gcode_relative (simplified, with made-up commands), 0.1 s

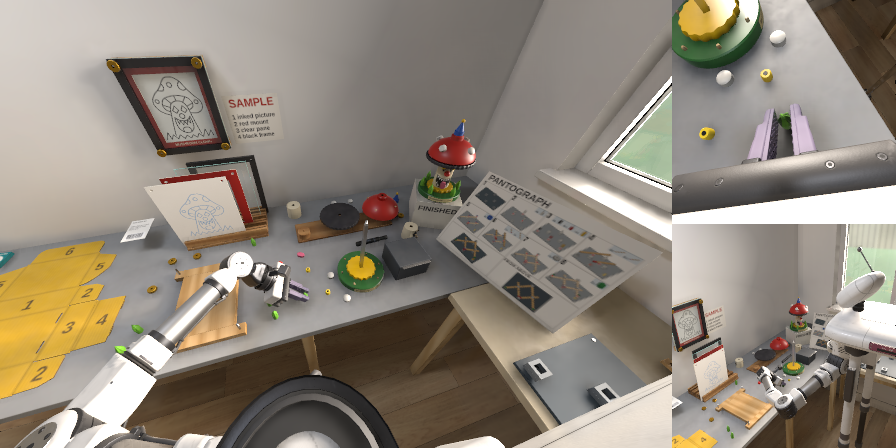R 623 -27 789, -14 -69 -71, -98 20 0, 16. Base. Head -16 43. Camera 250 -23 1416, 71 -20 -68, -27 -96 0

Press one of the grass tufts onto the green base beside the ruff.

G91 G1 X3.3 Y-6.3 Z10.4 A0.0 B0.0 C0.9 S0.0
